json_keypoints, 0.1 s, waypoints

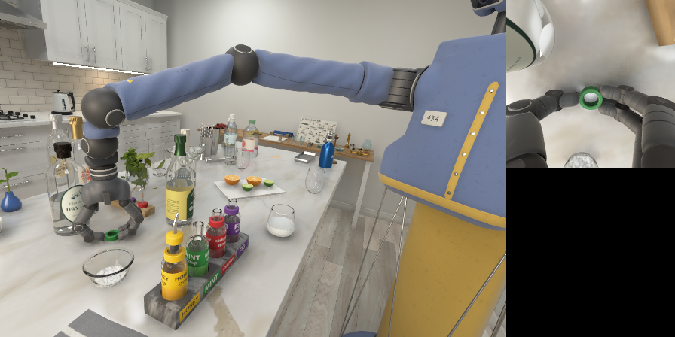R 994 -342 2, -4 0 -100, -100 -4 4, 30, tips 0 -29 158, 15 24 160, -15 24 160. Base. Camera 967 364 423, -46 -84 -29, -88 46 9
{"arm": {"points": [998.6, -341.4, 122.0, 1019.0, -340.6, 1.2, 969.4, -342.8, 3.0], "thumb": [0.0, -28.5, 157.5], "index": [15.2, 23.8, 159.6], "middle": [-15.2, 23.6, 160.0]}, "base": [0.0, 0.0, 0.000]}

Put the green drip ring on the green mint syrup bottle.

{"arm": {"points": [996.6, -335.7, 142.3, 1008.5, -335.3, 21.7, 974.7, -336.8, 23.1], "thumb": [0.0, -21.9, 155.7], "index": [15.2, 18.7, 157.5], "middle": [-15.2, 18.3, 157.9]}, "base": [-0.1, 0.0, 0.000]}
